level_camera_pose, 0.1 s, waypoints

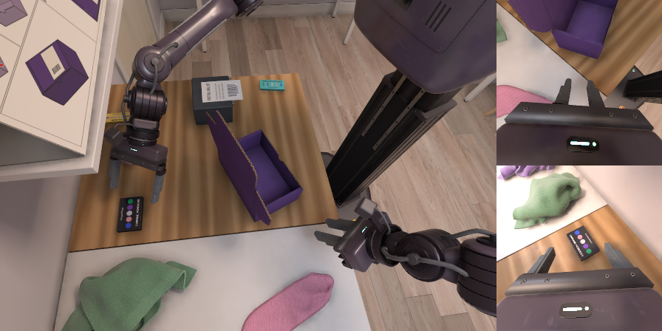R -246 602 245, -23 70 -68, -95 0 32, 97. L 189 574 149, -45 81 38, 71 7 70, 30. Base. Camera 668, 3 88 47, 100 -4 0
R438651311477570432405500532097 L547643287455581538571507570030 B500500500

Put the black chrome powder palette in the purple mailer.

R436658306
